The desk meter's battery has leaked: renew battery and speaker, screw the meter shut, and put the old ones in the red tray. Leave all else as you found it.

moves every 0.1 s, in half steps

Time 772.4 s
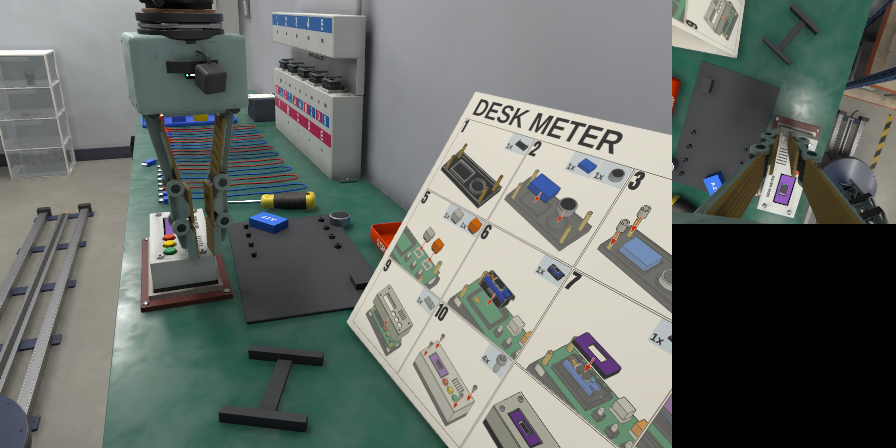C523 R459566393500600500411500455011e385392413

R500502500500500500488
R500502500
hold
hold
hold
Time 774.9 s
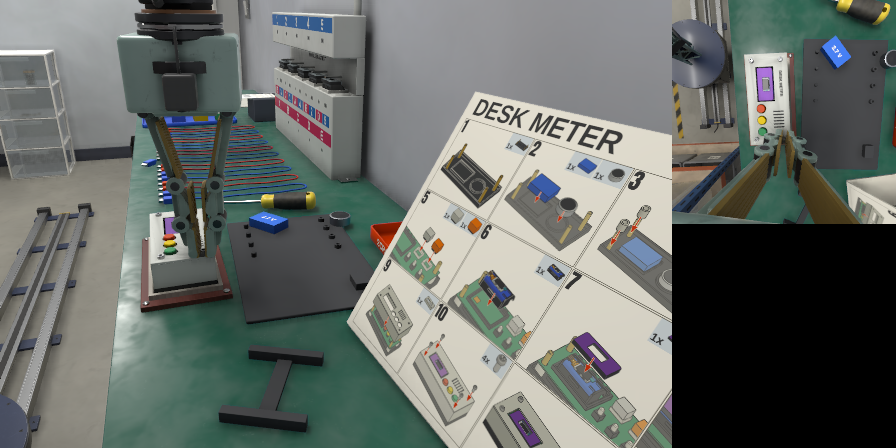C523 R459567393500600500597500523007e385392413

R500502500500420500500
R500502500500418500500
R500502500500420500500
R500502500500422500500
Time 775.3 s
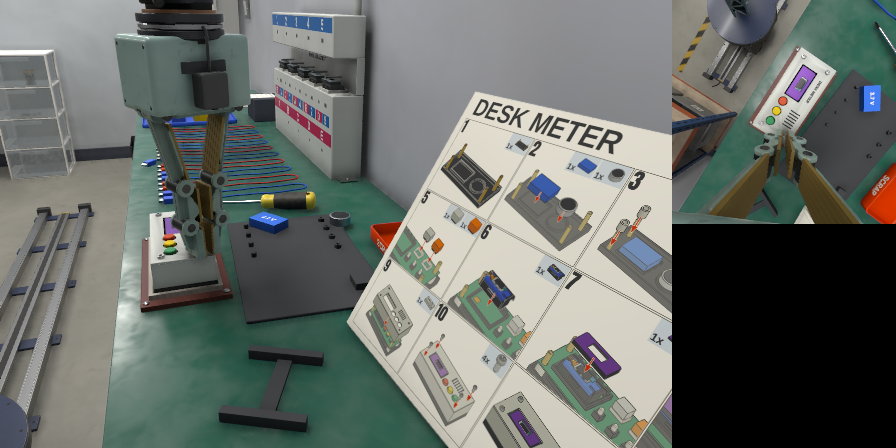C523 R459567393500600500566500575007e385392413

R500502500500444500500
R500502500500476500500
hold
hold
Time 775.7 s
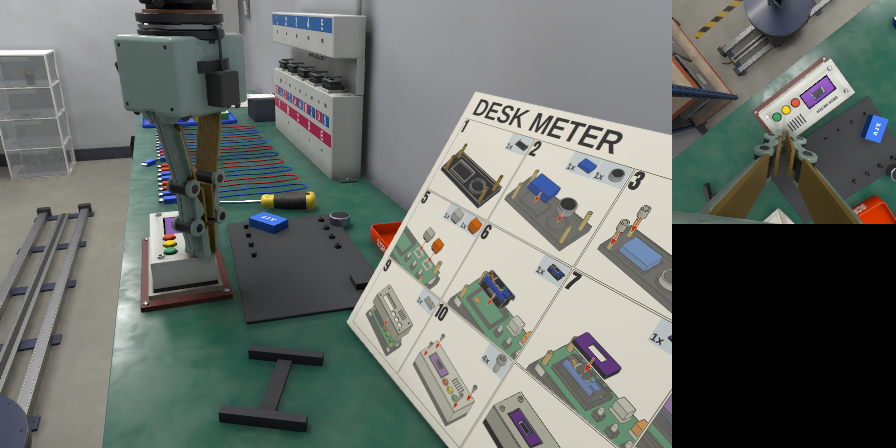C523 R459566393500600500544500590007e385392413

R500502500500502500510
R500502500500502500508
hold
hold
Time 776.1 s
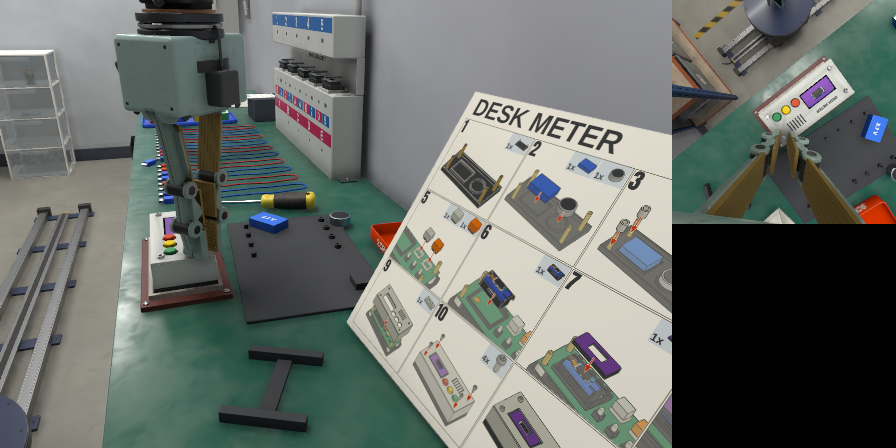C523 R459566393500600500545500589015e385392413

R500502500500512500500
R500502500500542500500
R500500500500570500500
R499500502500580500500
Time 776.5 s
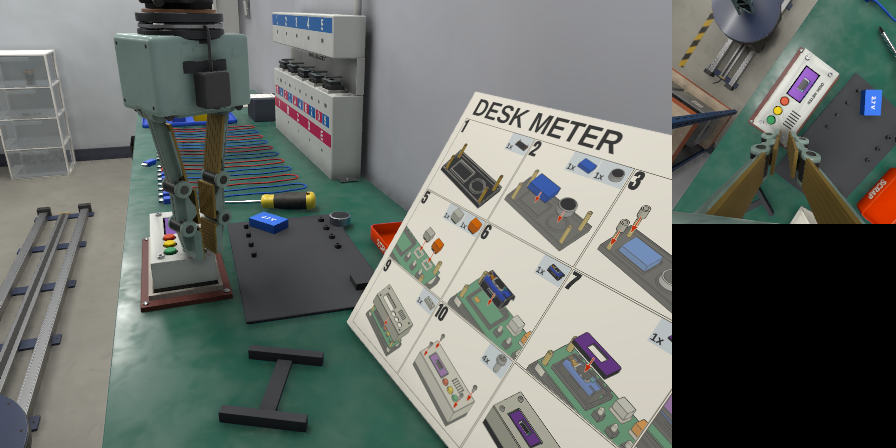C523 R459566393500600500574500567015e385392413

R500500500500582500500
R500500500500582500500
R500500500500580500500
R500500500500580500500
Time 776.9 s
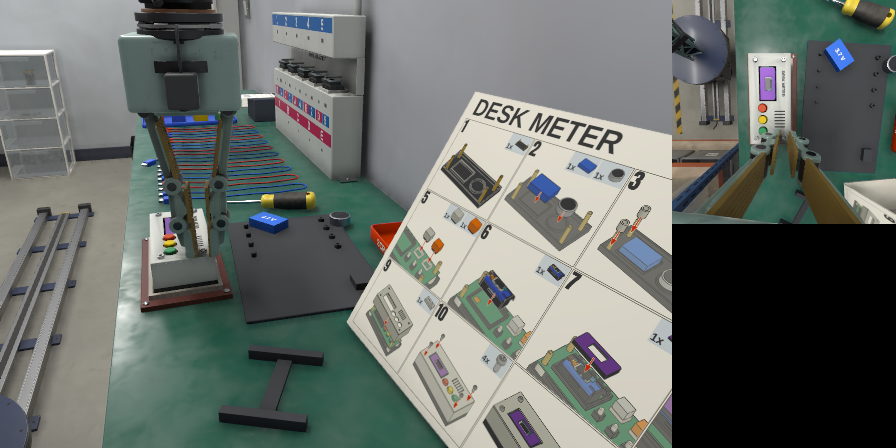C523 R459566393500600500599500512015e385392413

R500500500500580500500
R500500500500580500500
R500500500500580500500
R500500500500580500500
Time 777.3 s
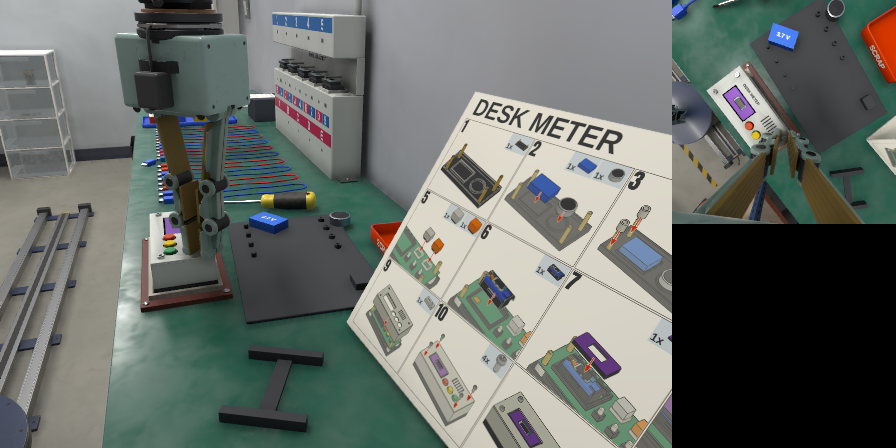C523 R459566393500600500588500452015e385392413

R500500500500580500500
R500500500500580500500
R500500500500580500500
R500500500500580500500
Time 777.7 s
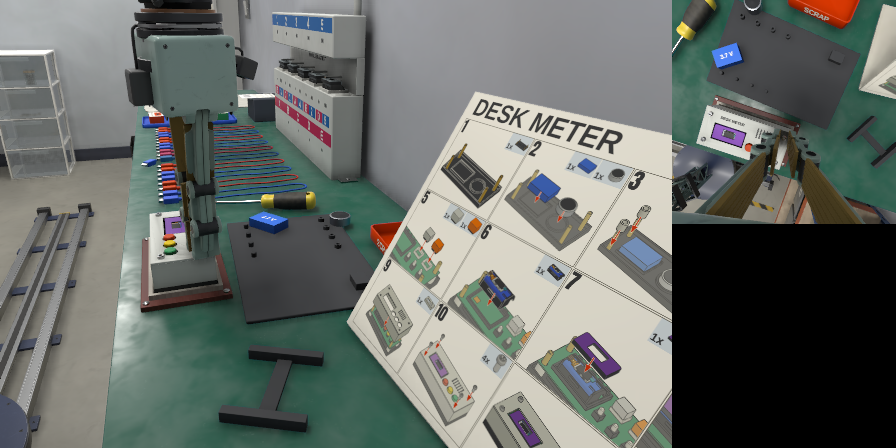C523 R459566393500600500543500410015e385392413

R500500500500580500500
R500500500500580500500
R500500500500580500500
R500500500500580500500
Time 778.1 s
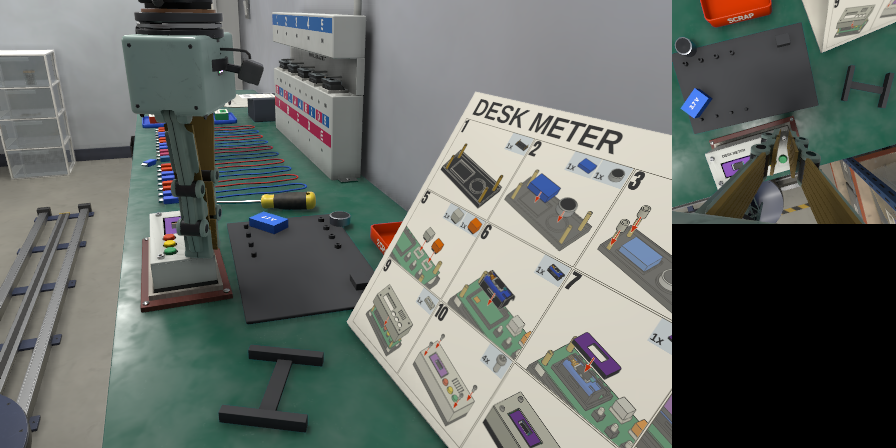C523 R459566393500600500483500401015e385392413

R500500500500580500500
R500500500500580500500
R500502500500580500500
R500502500500582500500
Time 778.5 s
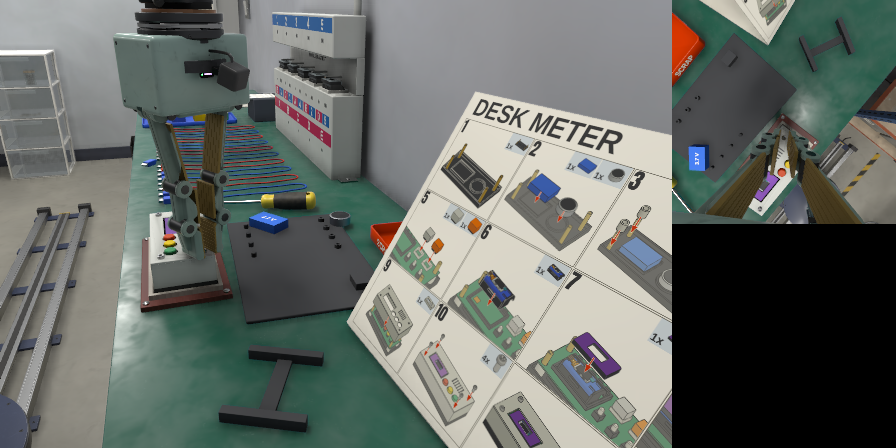C523 R459566393500600500429500430015e385392413

R500500500500580500500
R500502500500580500500
R500502500500580500500
R501502498500580500500
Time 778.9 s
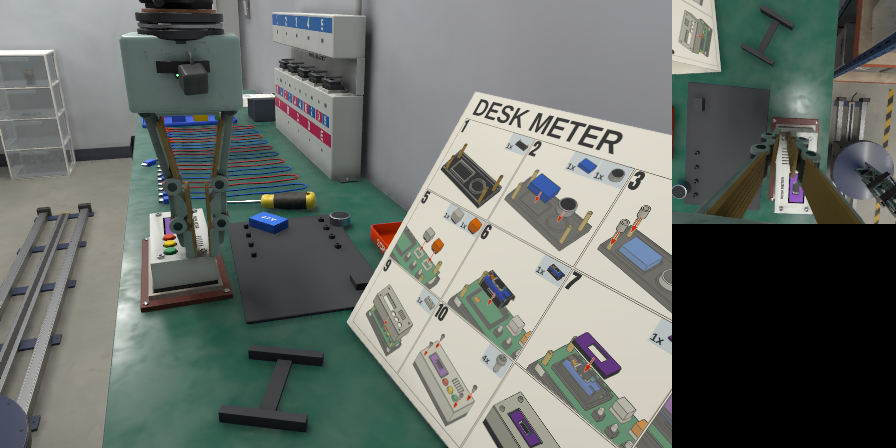C523 R459566393500600500401500484015e385392413

R500502500500580500500
R500502500500580500500
R500502500500580500500
R500502500500580500500
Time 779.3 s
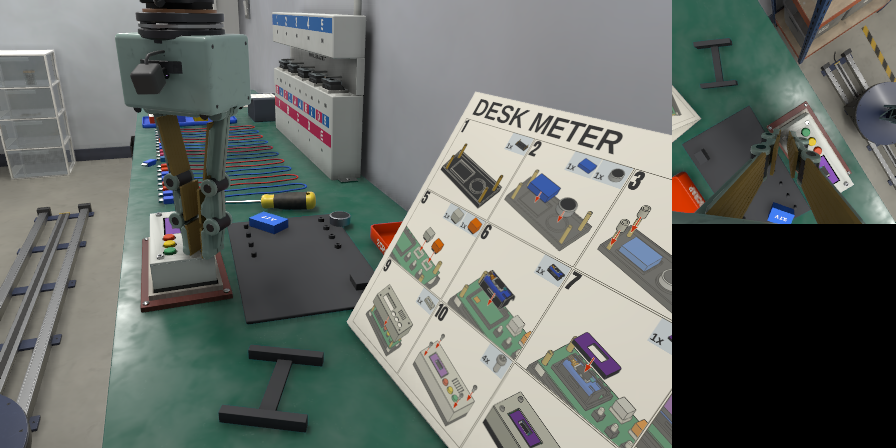C523 R459566393500600500410500544015e385392413

R500502500500580500500
R498502499500582500500
R498502499500582500500
R500502500500580500500
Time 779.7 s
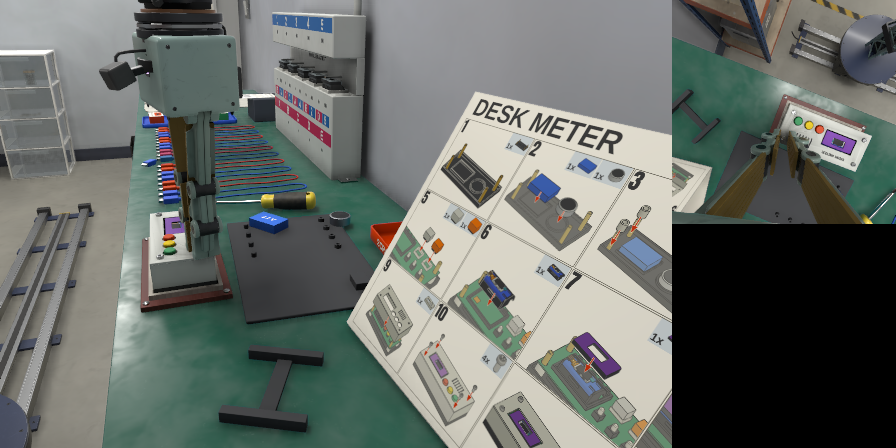C523 R459566393500600500453500588015e385392413

R500502500500580500500
R502502501500580500500
R500502500500564500500
R500502500500532500500
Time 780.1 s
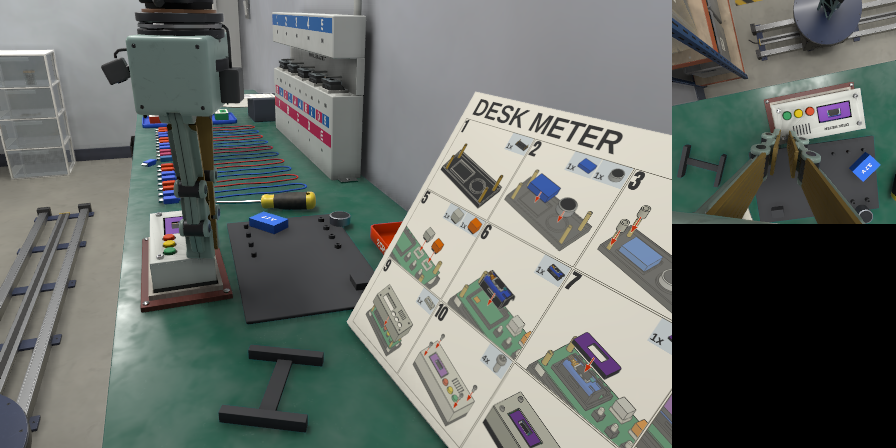C523 R459566393500600500503500600015e385392413

hold
hold
R500502500500498500492
hold
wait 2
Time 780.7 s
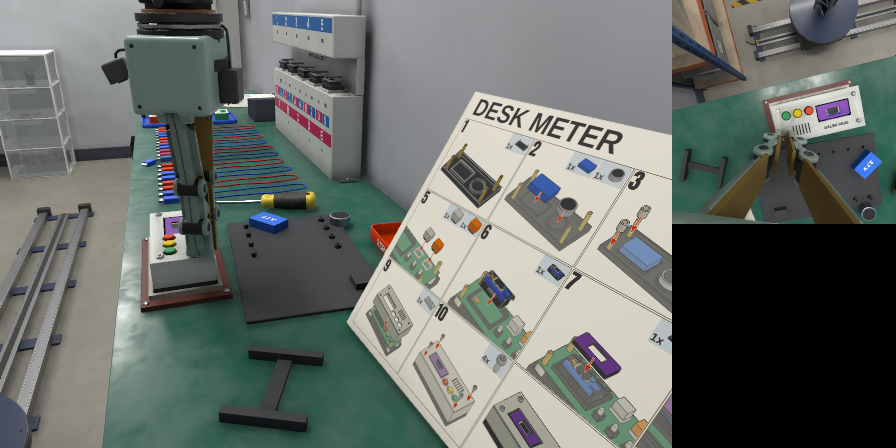C523 R459566393500600500504500600008e385392413

R500500500500500500500
hold
R500500500500484500500
R500500500500452500500
R500500500500428500500
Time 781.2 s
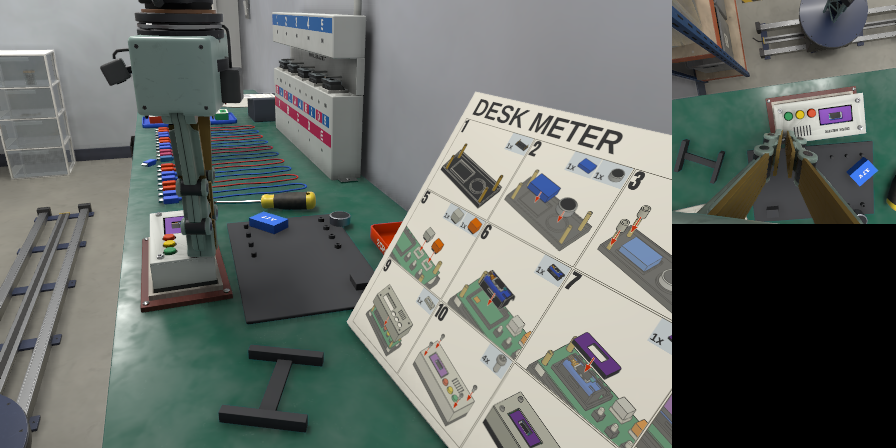C523 R459566393500600500488500599008e385392413

R500500500500420500500
R500500500500420500500
R500500500500418500500
R500500500500418500500
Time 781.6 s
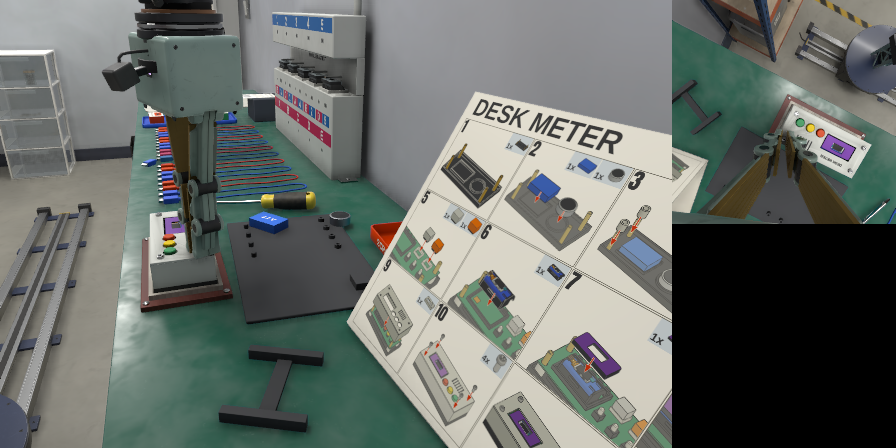C523 R459566393500600500432500573008e385392413

R500500500500420500500
R500500500500420500500
R500500500500420500500
R500500500500420500500
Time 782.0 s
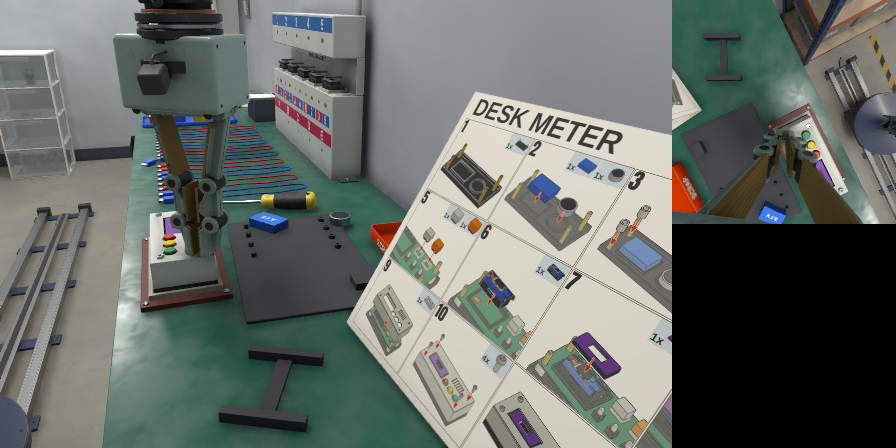C523 R459566393500600500402500520008e385392413

R500500500500420500500
R500500500500420500500
R500500500500420500500
R500500500500420500500
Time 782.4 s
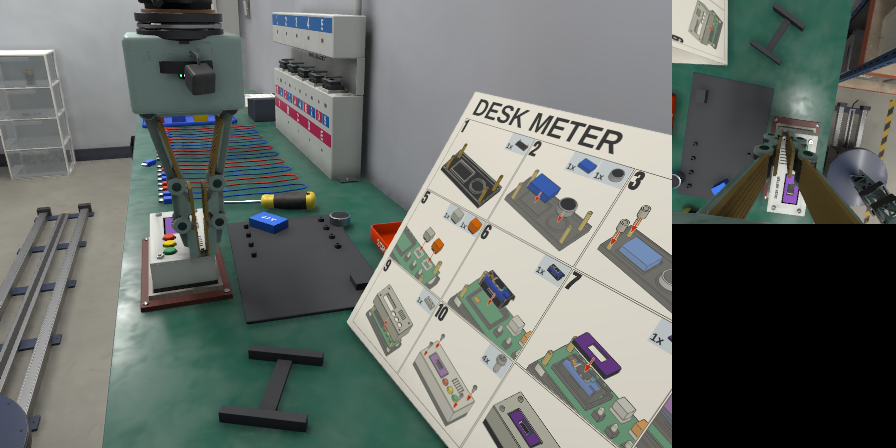C523 R459566393500600500408500460008e385392413

R500500500500420500500
R502500501500420500500
R502500501500420500500
R500502500500420500500
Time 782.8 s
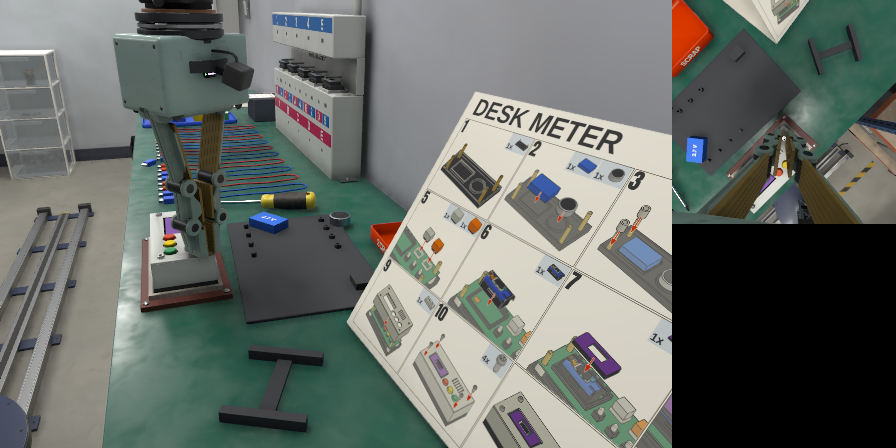C523 R459566393500600500449500414008e385392413

R500502500500420500500
R500500500500420500500
R500500500500420500500
R500500500500420500500
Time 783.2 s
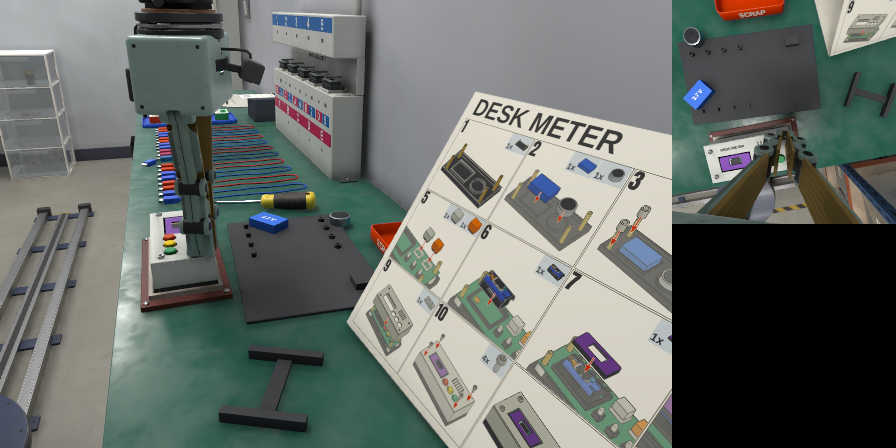C523 R459566393500600500508500400008e385392413

R500500500500420500500
R500502500500420500500
R500500500500420500500
R500500500500420500500
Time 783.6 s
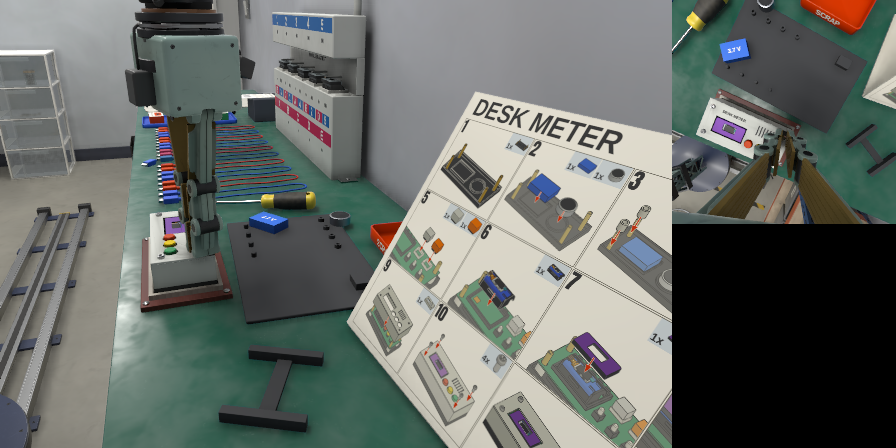C523 R459566393500600500564500423008e385392413

R500500500500420500500
R500500500500420500500
R500502500500418500500
R500502500500420500500
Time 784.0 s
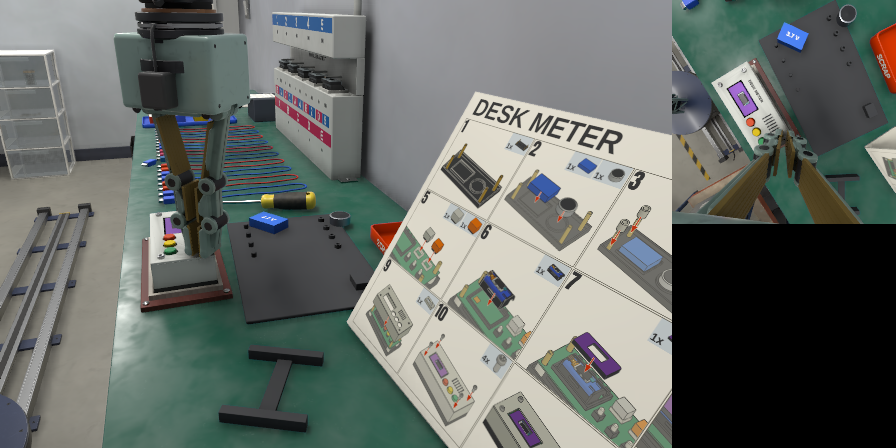C523 R459566393500600500597500475008e385392413

R500500500500420500500
R500500500500420500500
R500500500500420500500
R500502500500420500500
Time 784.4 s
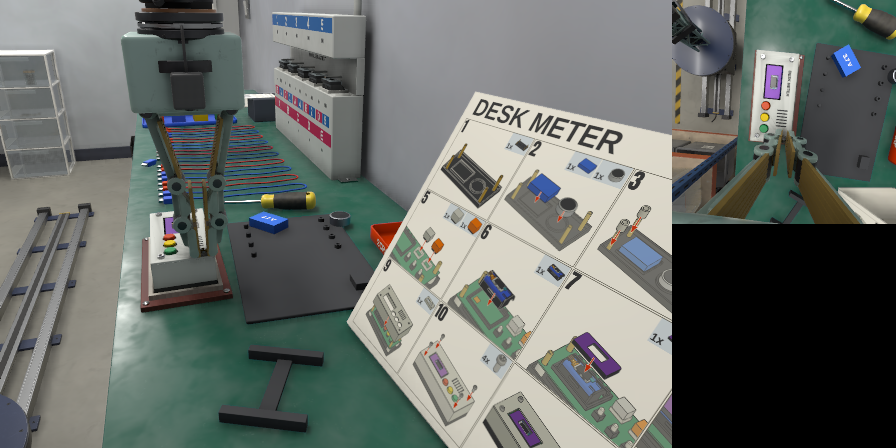C523 R459566393500600500593500536008e385392413

R500502500500420500500
R500500500500420500500
R500500500500420500500
R500500500500440500500
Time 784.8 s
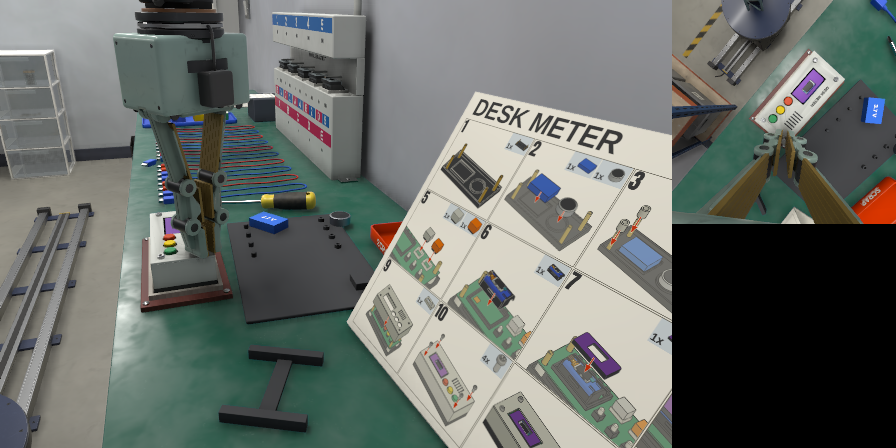C523 R459566393500600500555500584008e385392413

R500502500500474500500
hold
hold
R500502500500502500507
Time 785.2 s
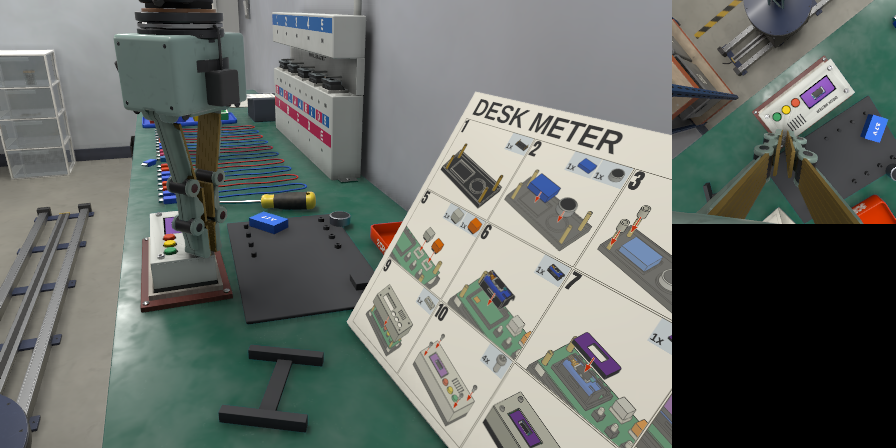C523 R459566393500600500545500589008e385392413

hold
hold
R500500500
R500500500500508500500
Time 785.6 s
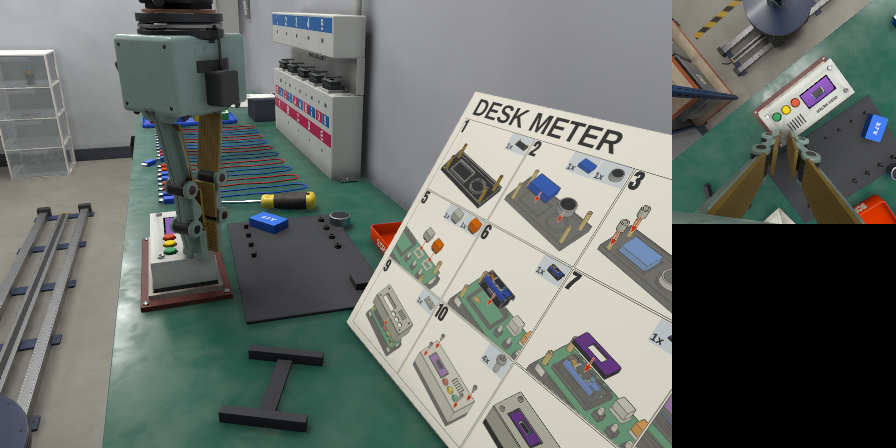C523 R459566393500600500546500589015e385392413

R500500500500538500500
R500500500500568500500
R500500500500578500500
R500500500500580500500
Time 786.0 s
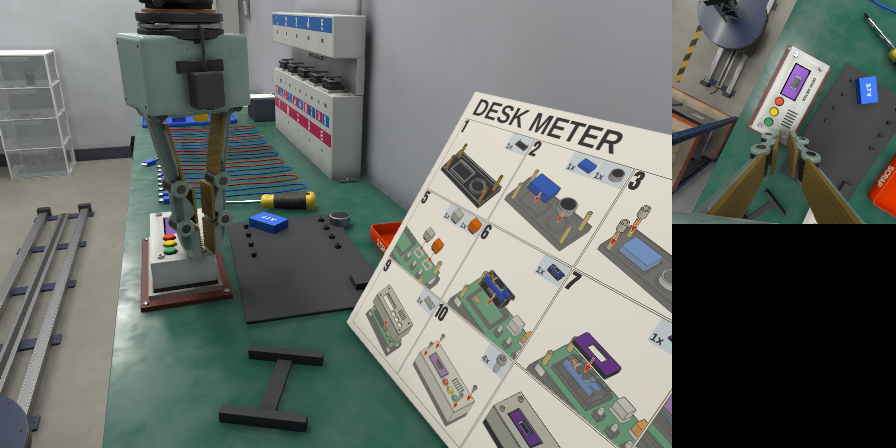C523 R459566393500600500578500563015e385392413

R500500500500580500500
R500500500500580500500
R500500500500580500500
R500500500500580500500
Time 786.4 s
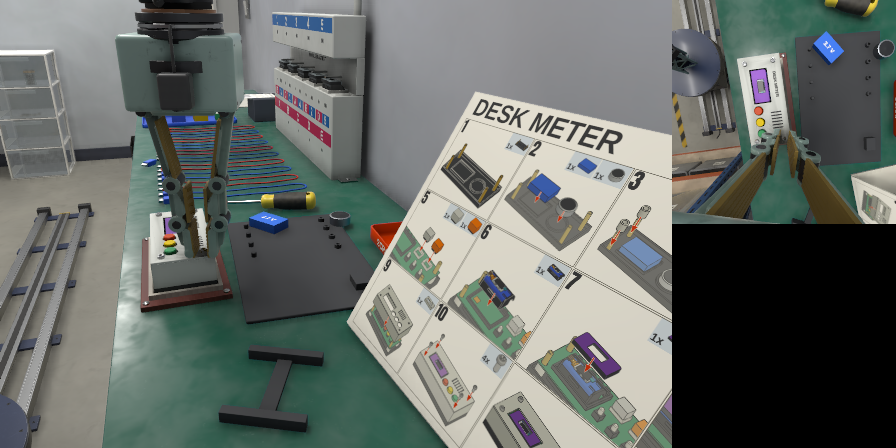C523 R459566393500600500600500498015e385392413

R500500500500580500500
R500500500500580500500
R500500500500580500500
R500500500500580500500
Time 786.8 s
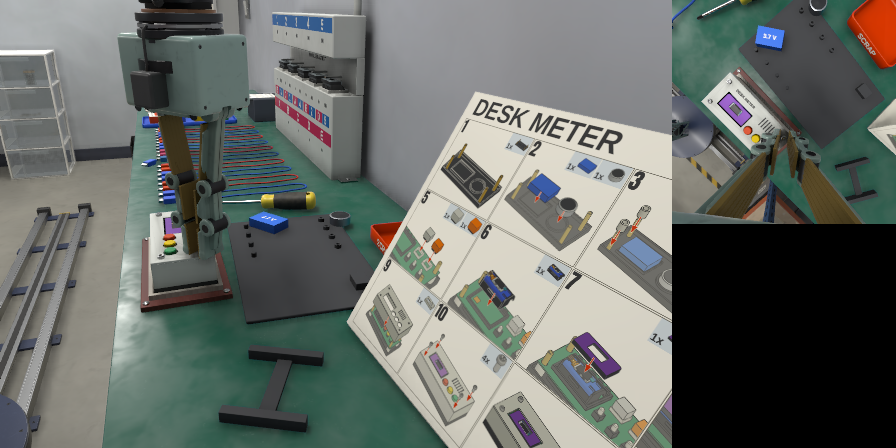C523 R459566393500600500580500440015e385392413

R500500500500580500500
R500500500500580500500
R500500500500580500500
R500500500500580500500
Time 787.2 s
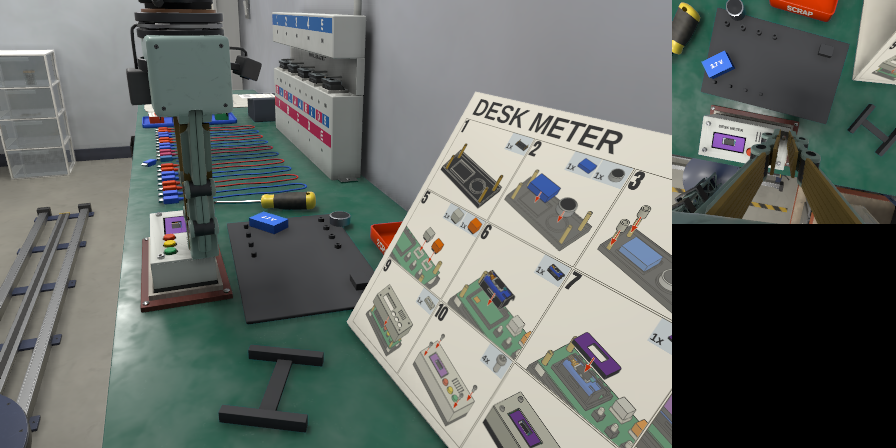C523 R459566393500600500531500405015e385392413

R500500500500580500500
R500500500500580500500
R500500500500580500500
R500500500500580500500
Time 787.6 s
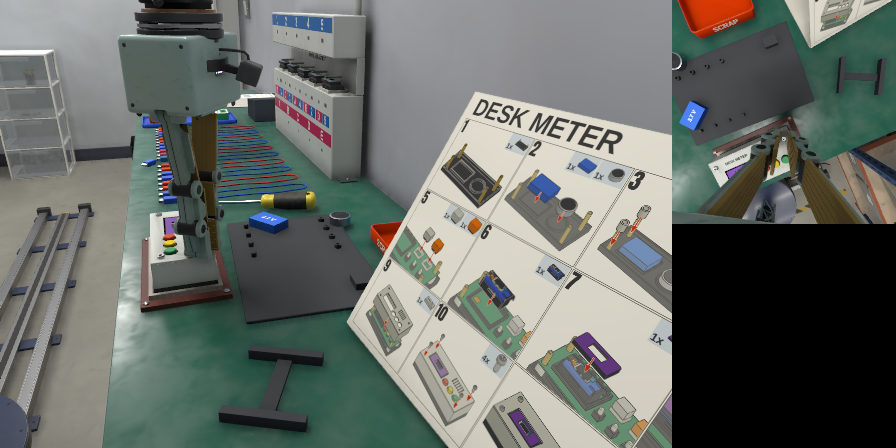C523 R459566393500600500470500405015e385392413

R500500500500580500500
R500500500500580500500
R500500500500580500500
R500500500500580500500
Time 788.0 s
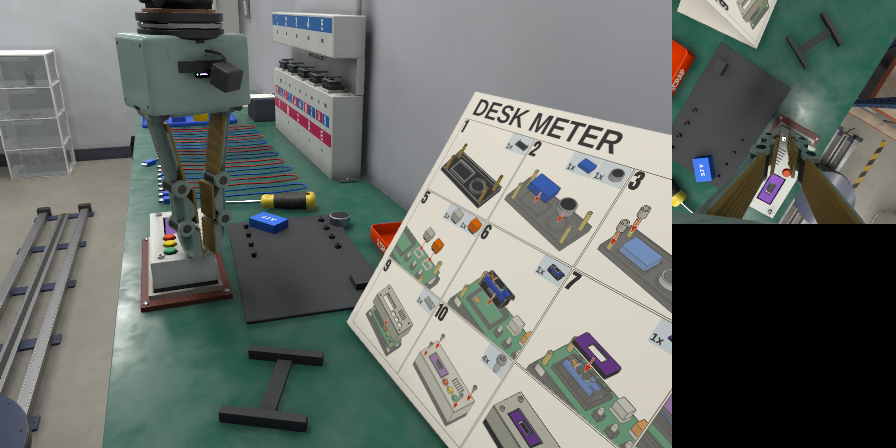C523 R459566393500600500420500440015e385392413

R500500500500580500500
R500500500500578500500
R500500500500580500500
R500500500500580500500
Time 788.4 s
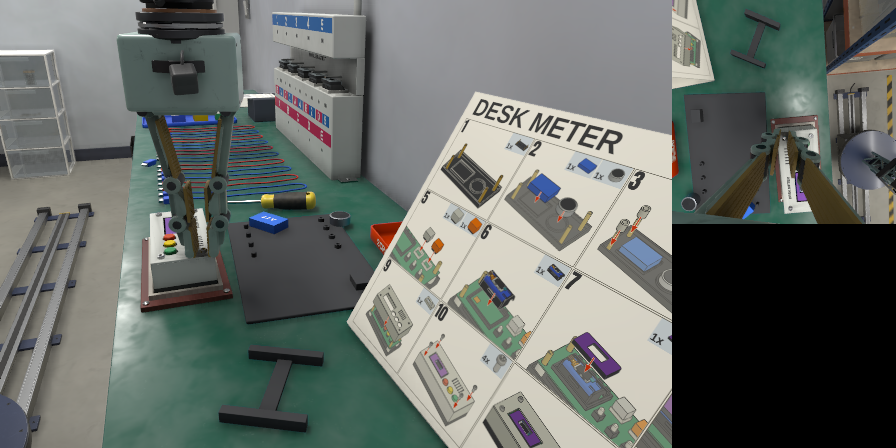C523 R459566393500600500400500497015e385392413

R500500500500580500500
R500500500500580500500
R500502500501580498500
R500502500501580498500
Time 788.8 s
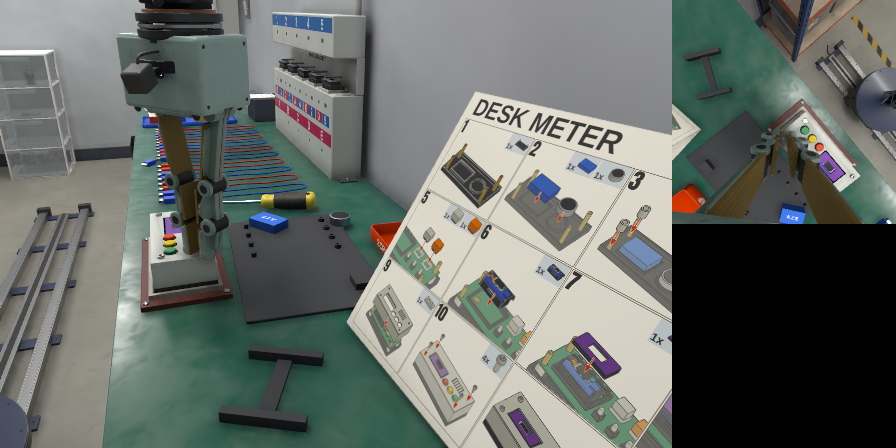C523 R459566393500600500417500556015e385392413

R500500500500580500500
R500500500500580500500
R500500500500580500500
R500500500500580500500
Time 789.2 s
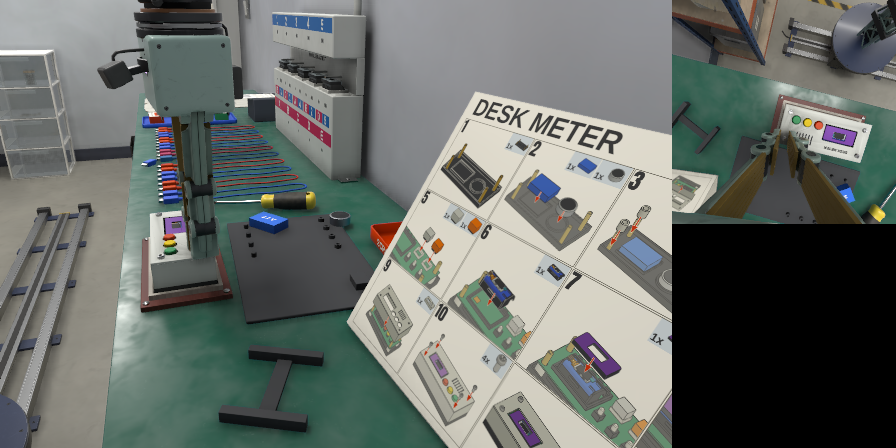C523 R459566393500600500465500594015e385392413

R500502500500580500500
R500500500500566500500
R500500500500536500500
hold
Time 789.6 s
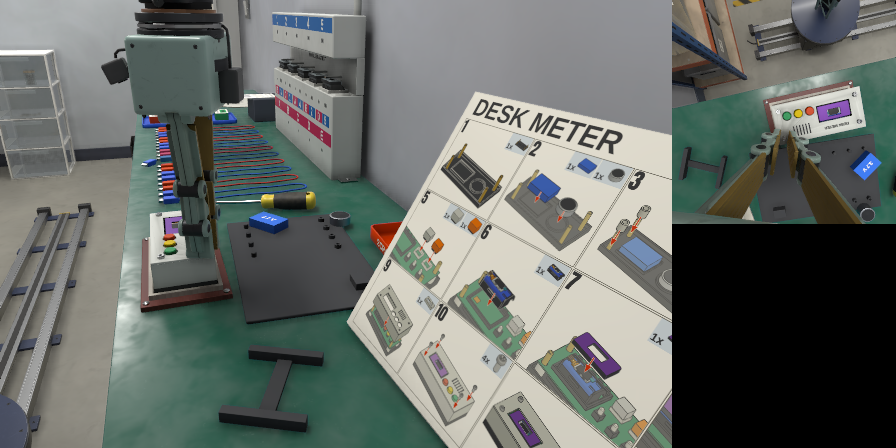C523 R459566393500600500503500600015e385392413

hold
R500500500500498500493
hold
hold
hold
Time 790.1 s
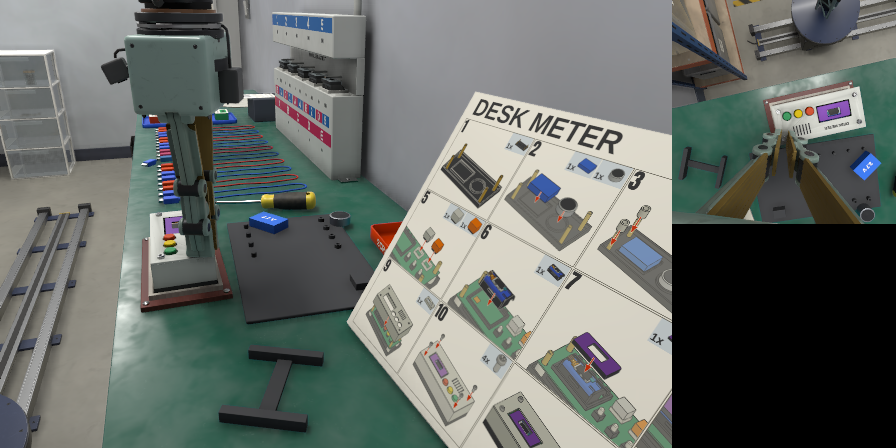C523 R459566393500600500503500600008e385392413

R500500500500500500497
hold
R500500500500488500500
R500500500500456500500
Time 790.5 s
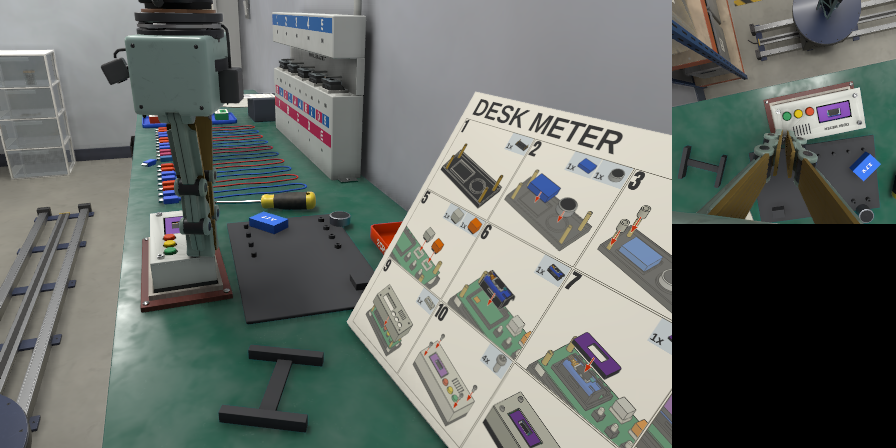C523 R459566393500600500499500600007e385392413

R500500500500430500500
R500500500500420500500
R500500500500420500500
R500500500500420500500
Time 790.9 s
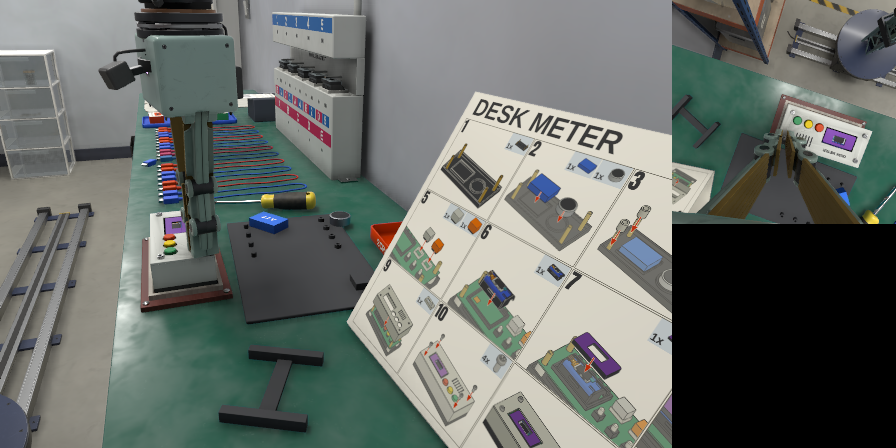C523 R459566393500600500445500583007e385392413

R500500500500420500500
R500500500500420500500
R500500500500420500500
R500500500500420500500
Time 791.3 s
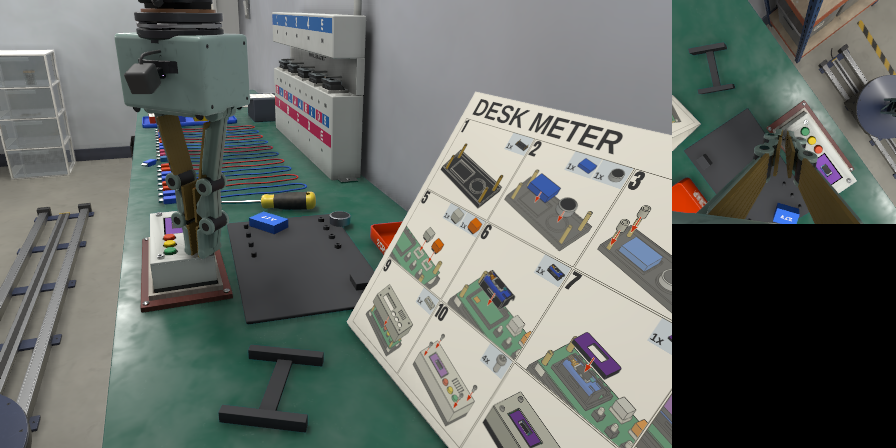C523 R459566393500600500407500536007e385392413

R500500500500420500500
R500500500500420500500
R500500500500420500500
R500500500500420500500
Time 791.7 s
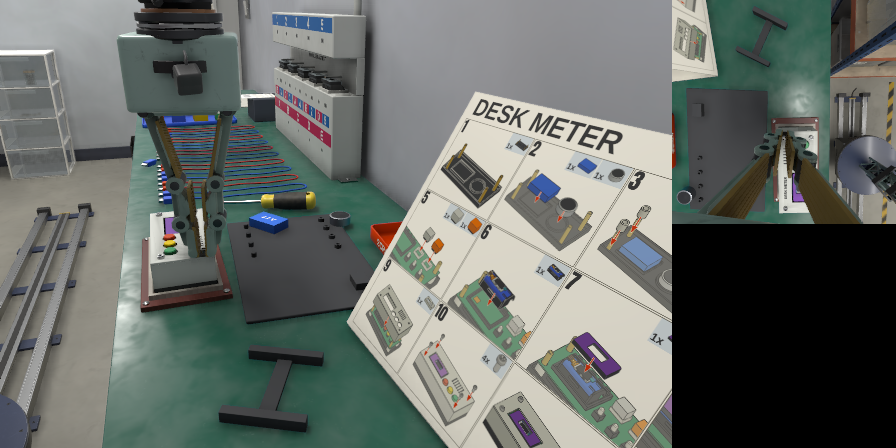C523 R459566393500600500403500475007e385392413

R500500500500420500500
R500500500500420500500
R500500500500420500500
R500500500500420500500
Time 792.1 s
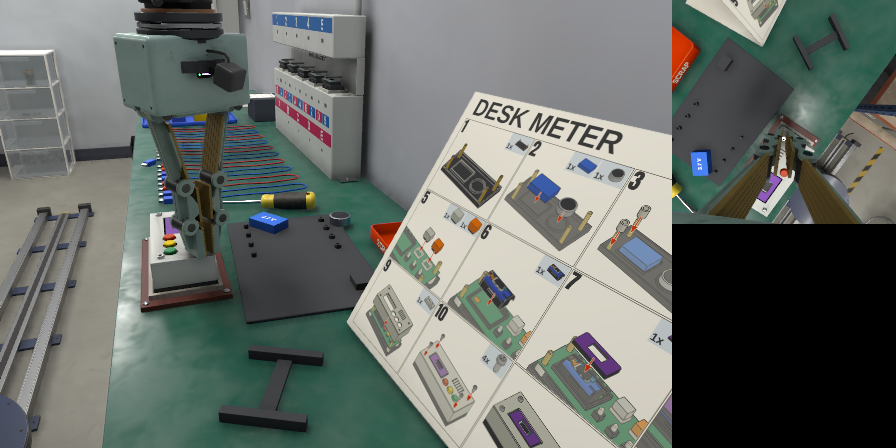C523 R459566393500600500430500429007e385392413

R500500500500420500500
R500500500500420500500
R500500500500420500500
R500500500500420500500
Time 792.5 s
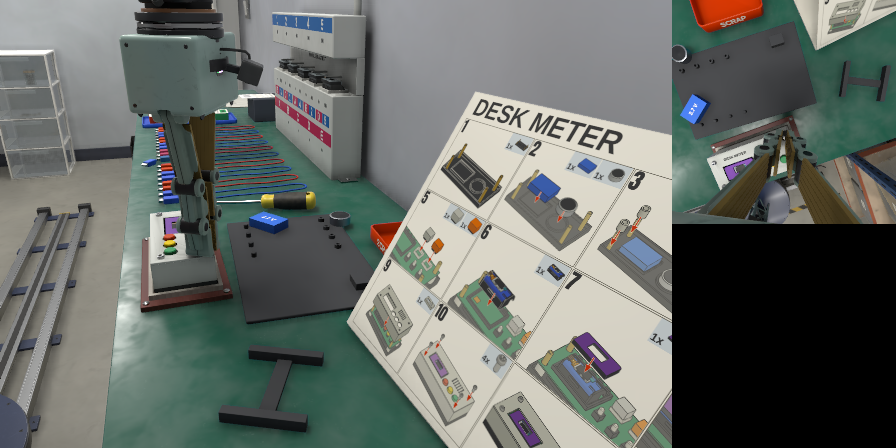C523 R459566393500600500492500400007e385392413

R500500500500420500500
R500500500500420500500
R500500500500420500500
R500500500500420500500
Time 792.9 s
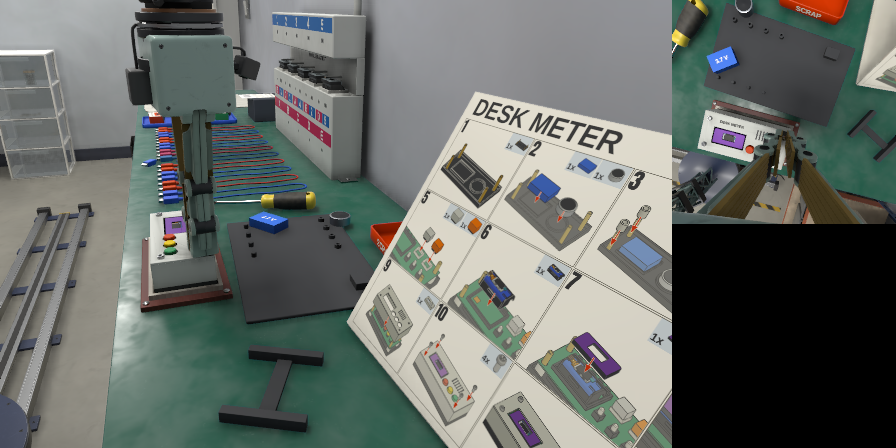C523 R459566393500600500551500414007e385392413

R500500500500420500500
R500500500500420500500
R500500500500420500500
R500500500500420500500
